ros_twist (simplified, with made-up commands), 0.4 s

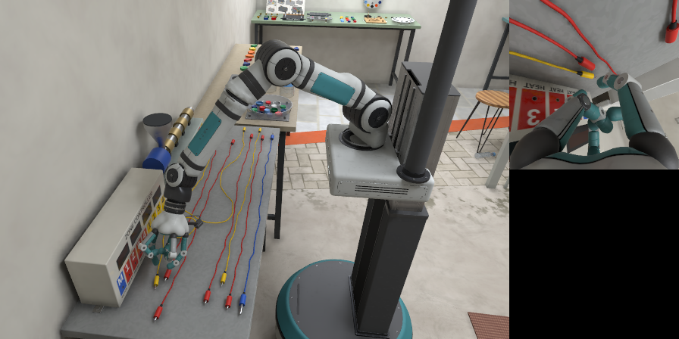R 627 401 62, 16 54 -82, 6 83 56, 38, tips 0 28 100, 20 -6 147, 16 22 107, -16 21 108, -20 -6 146. Base. Camera 290 1096 872, 9 -82 -56, -99 -11 0

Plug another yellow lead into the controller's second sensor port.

twist: {linear: {x: 0.045, y: 0.008, z: -0.011}, angular: {x: -0.33, y: -0.52, z: 0.58}}
gripper: {position: 0.038}
thumb: {thumb_x: 0.000, thumb_y: 0.000, thumb_z: 0.000}
index: {index_x: 0.000, index_y: 0.000, index_z: 0.000}
middle: {middle_x: 0.000, middle_y: 0.000, middle_z: 0.000}
ring: {ring_x: 0.000, ring_y: 0.000, ring_z: 0.000}
little: {little_x: 0.000, little_y: 0.000, little_z: 0.000}
cmd_vel: {linear: {x: 0.000, y: 0.000}, angular: {z: 0.000}}
